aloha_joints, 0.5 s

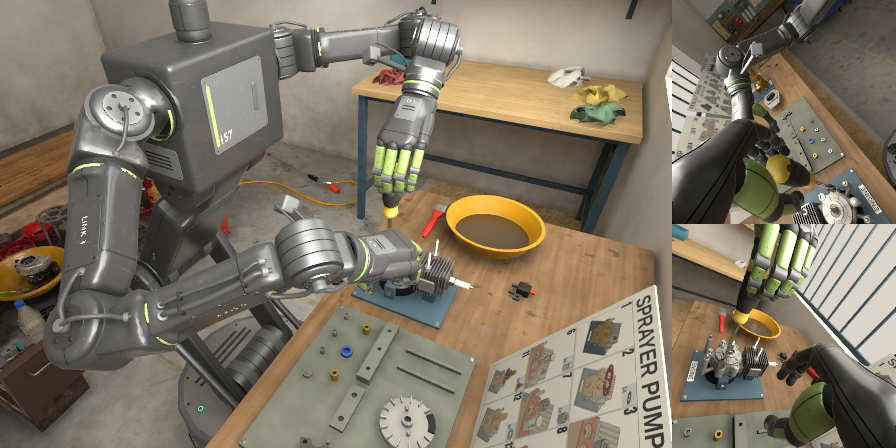R joints 44 46 -33 103 92 -69 -21, 477 -140 1012, -3 33 -94, 49 83 27, 46, tips 15 16 124, 23 77 125, 6 77 125, -10 40 66, -21 39 59. L joints 96 31 -81 100 110 -67 -21, 424 -2 1101, 0 1 -100, 0 100 1, 46, tips 15 -16 124, 21 -78 125, 4 -78 126, -13 -77 121, -28 -80 109. Torso joints 450. Base. Camera 651 -596 1476, -40 70 -60, 87 48 -2
[1.676, 0.538, -1.413, 1.750, 1.912, -1.164, -0.361, 0.48, 0.015, -0.016, 0.124, 0.021, -0.078, 0.125, 0.004, -0.078, 0.126, -0.013, -0.077, 0.121, -0.028, -0.080, 0.109, 0.764, 0.802, -0.569, 1.804, 1.606, -1.197, -0.363, 0.48, 0.015, 0.016, 0.124, 0.023, 0.077, 0.125, 0.006, 0.077, 0.125, -0.010, 0.040, 0.066, -0.021, 0.039, 0.059, 0.450, 0.000, 0.000, 0.000]

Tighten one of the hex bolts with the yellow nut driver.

[1.873, 0.530, -1.587, 2.045, 1.353, -1.179, 0.960, 0.48, 0.015, -0.015, 0.124, 0.021, -0.078, 0.125, 0.004, -0.078, 0.126, -0.013, -0.077, 0.121, -0.028, -0.080, 0.109, 0.766, 0.801, -0.570, 1.801, 1.606, -1.198, -0.364, 0.48, 0.015, 0.016, 0.124, 0.023, 0.077, 0.125, 0.006, 0.077, 0.125, -0.010, 0.040, 0.066, -0.021, 0.039, 0.059, 0.450, 0.000, 0.000, 0.000]
